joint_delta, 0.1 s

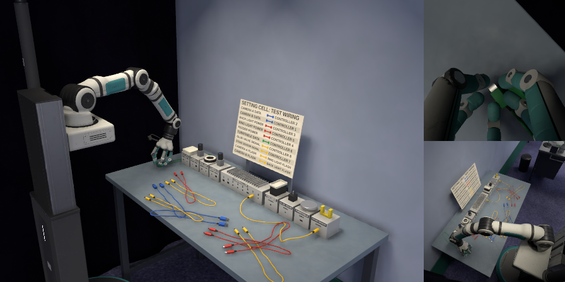R joints -18 79 63 12 60 18, 561 215 847, -40 6 -91, 91 -12 -41, 28, tips 0 -23 147, 22 -7 146, 13 14 145, -14 18 146, -21 -7 146. Torso joints 878. Base. Camera -517 -1625 1748, 59 73 -34, 78 -63 0

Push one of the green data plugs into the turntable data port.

R505499501496503498507t500500500i500500500m502510504r500501500l500500500 B500500500
